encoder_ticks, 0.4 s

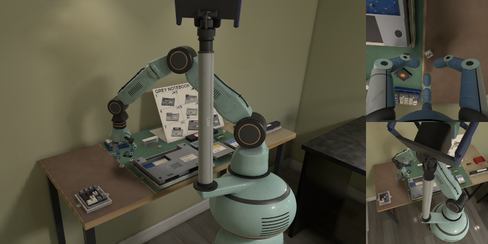R joints -54 40 90 -9 46 -23, 313 450 904, 0 0 -100, 14 99 0, 32, tips 0 -25 133, 21 12 133, -21 12 133. Torso joints 283. Base. Camera -958 622 1617, 86 -32 -39, -33 -94 3
1436,2501,3075,1949,2569,1791,32,0,-25,133,21,12,133,-21,12,133,283,0,0,2048

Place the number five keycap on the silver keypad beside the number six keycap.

1433,2504,3079,1948,2561,1478,33,0,-24,133,21,12,133,-21,12,133,283,0,0,2048
